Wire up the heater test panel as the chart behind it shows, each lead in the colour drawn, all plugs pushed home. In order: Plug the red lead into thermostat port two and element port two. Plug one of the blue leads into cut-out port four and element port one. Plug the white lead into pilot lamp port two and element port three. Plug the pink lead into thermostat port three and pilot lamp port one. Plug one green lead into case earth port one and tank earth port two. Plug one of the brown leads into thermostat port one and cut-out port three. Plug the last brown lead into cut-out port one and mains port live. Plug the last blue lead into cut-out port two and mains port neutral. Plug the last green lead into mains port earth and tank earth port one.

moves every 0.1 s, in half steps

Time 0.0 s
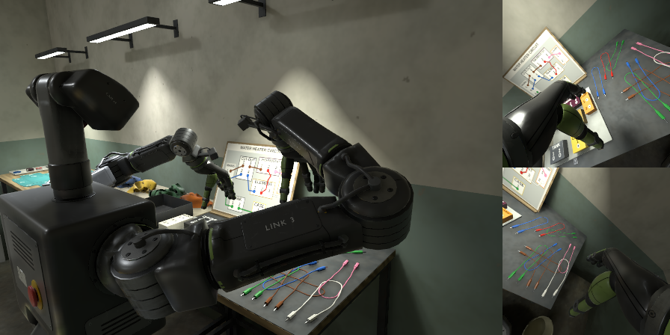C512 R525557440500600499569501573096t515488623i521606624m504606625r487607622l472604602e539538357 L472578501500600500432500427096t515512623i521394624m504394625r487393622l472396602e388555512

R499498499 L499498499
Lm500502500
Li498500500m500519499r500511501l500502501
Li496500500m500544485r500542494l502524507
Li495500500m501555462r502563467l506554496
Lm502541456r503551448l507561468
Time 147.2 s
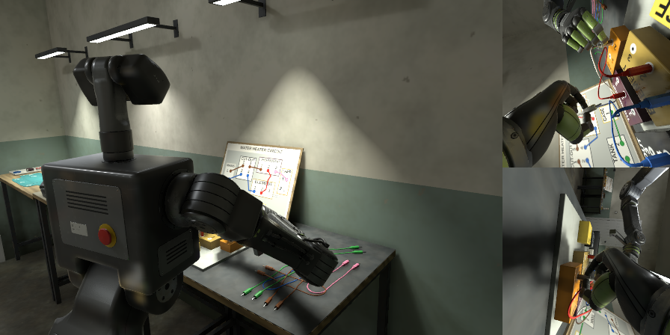C512 R476625538490560579401489496000t517537606i518558609m507545563r490543556l478542551e534598434 L462605571553544573416512554001t517465606i519445608m507455563r490457556l478458551e350587518

hold
R500508497t506524483i507474478
R500502497t504517490i505480486
R500500497t501506497i501492496e504494501
Rt500499500i500501500
Rt500497500i500504500
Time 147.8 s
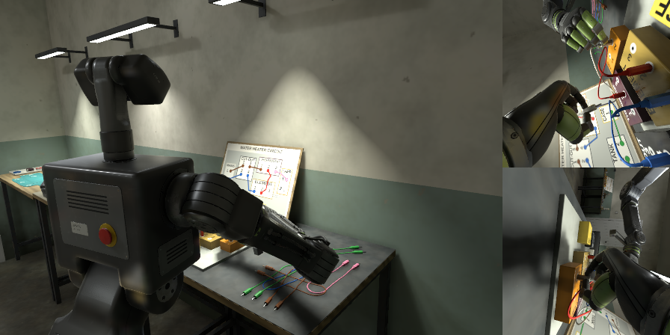C512 R476625538490561578401489496000t517536606i518557609m507545563r490543556l478542551e535597434 L462605571553544573416512554001t517465606i519445608m507455563r490457556l478458551e350587518

Rt500495501i499506500
Rt500490500i499510499m500499505r500498504l500498504
Rt500493501i499506499m500498507r500499504l500499503
Rt500497500m500498507r500498507l501498506
Rm500500506l500499503
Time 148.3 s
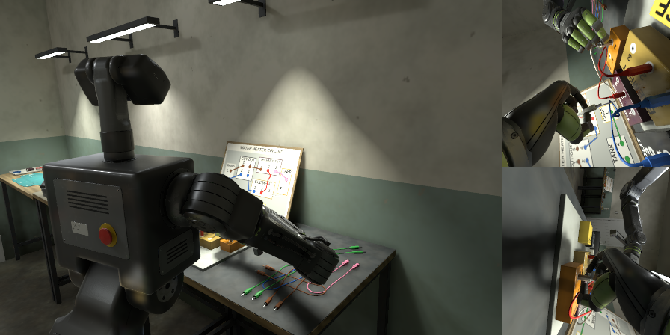C512 R476625538490561578401489496013t517527607i517567608m507543569r490541560l478540554e535597434 L462605571553544573416512554001t517465606i519445608m507455563r490457556l478458551e350587518

Rm500500505r500500503l500500503 L493494496499494501500
Ri500499499r500500502l500500502 L486490494497486503500e487490499
Rr500500502 L476484493493478504500
R501496496 L472480492492472506500
R501486487r500500502l500500501 L474482489490468504500
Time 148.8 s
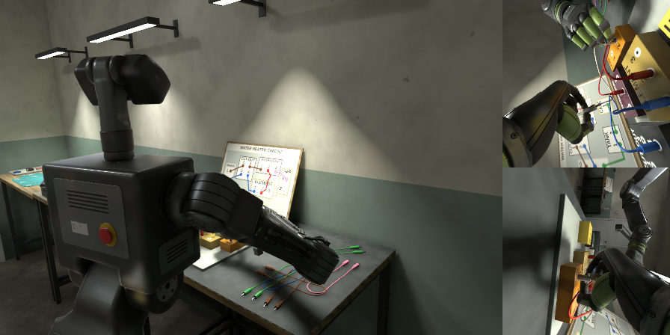C512 R476625538490561579401489496012t517528607i517566607m507543574r490541565l478540558e535597434 L457602570540549578409511540001t517465606i519445608m507455563r490457556l478458551e348588515

R503474480 L481486485492466503500
R505456477503502500500 L496492476492464503500
R507440484506504500500l501499501 L510498470490464502500
R510424501508510500500 L525504463490464502500
R516416518511512500500 L534510457490466502500
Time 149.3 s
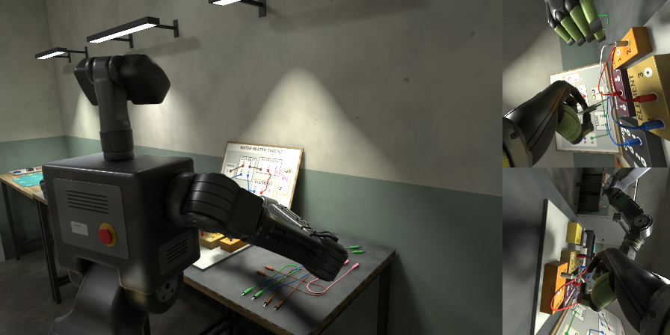C512 R478611535493558581401489500012t517528607i517566607m507543574r490541566l479539560e540593431 L456602564512557581401512506001t517465606i519445608m507455563r490457556l478458551e359602510

R533420527514512500500 L529526453492470500500
R551432531514512500500 L517542455494476500500
R558454540513512498500 L501552465497486500500
R551478553511512500500 L490554476
R518500565511510500500 L486546483
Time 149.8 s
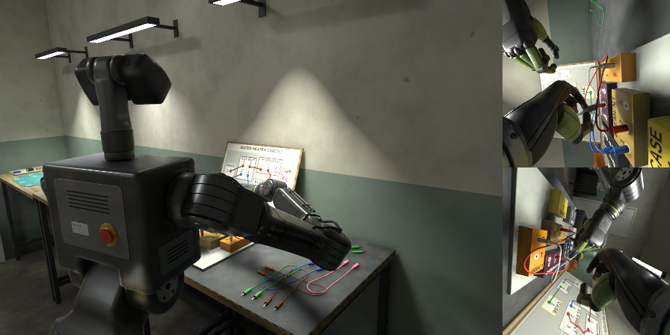C512 R491596546503548588401488510012t517528607i517566607m507543574r490541567l479539560e541588435 L459614554497561579401512488001t517465606i519445608m507455563r490457556l478458551e368613500

R484514568510508498500 L487536487
R475516554506506497500 L491522494t502490495i502509495
R483510534504504499500
R490504516
hold
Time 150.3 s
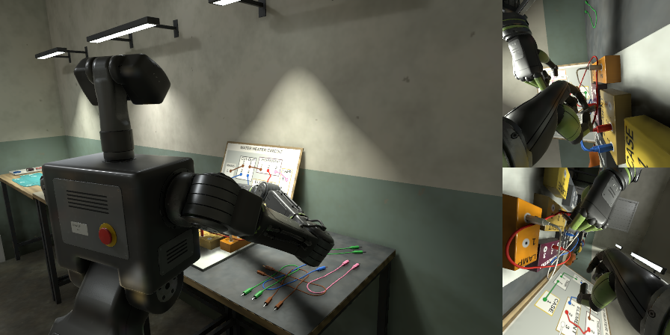C512 R487599559508544590402488514012t517528607i517566607m507543574r490541567l479539560e534591444 L457619552498561579401512488000t516465606i520444608m507455563r490457556l478458551e365615497

L499500501
hold
hold
L499500501500500500500
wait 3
L494508500
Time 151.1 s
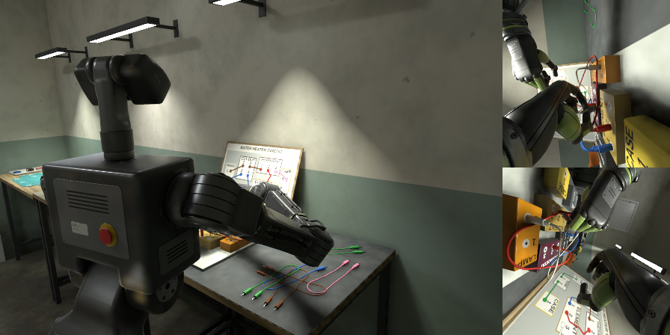C512 R487599559507543590402488514012t517528607i517566607m507543574r490541567l479539560e534591444 L457619552497561579401511488000t516465606i520444608m507455563r490457556l478458551e365615497

L492516500
L493518501
R497498500 L499514501
L500510500
L500510500
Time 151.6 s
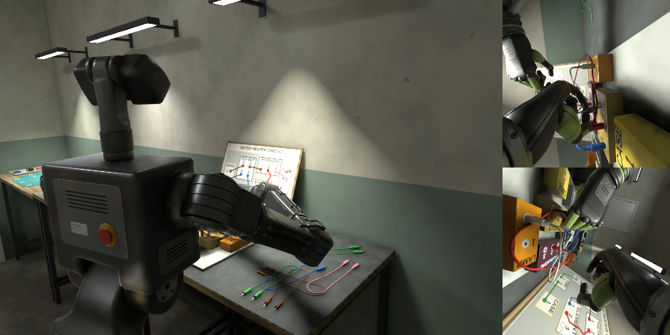C512 R487599559507544590402488514012t517528607i517566607m507543574r490541567l479539560e534591444 L456622552497561579401511487000t515465606i520444608m507455563r490457556l478458551e364615496

L500510500
hold
L499504496
L499502493
L498500490
